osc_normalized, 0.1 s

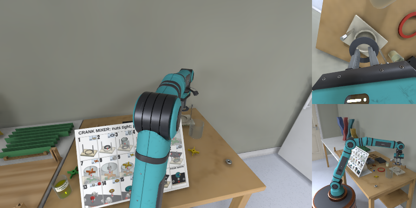R 822 -201 918, 0 0 -100, -87 50 0, 25. Base. Camera -37 -81 1393, 88 7 -47, 7 -100 -1

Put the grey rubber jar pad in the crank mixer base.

[0.001, -0.002, -0.079, 0.000, 0.000, 0.000, 0.49, 0.000, 0.000, 0.000]
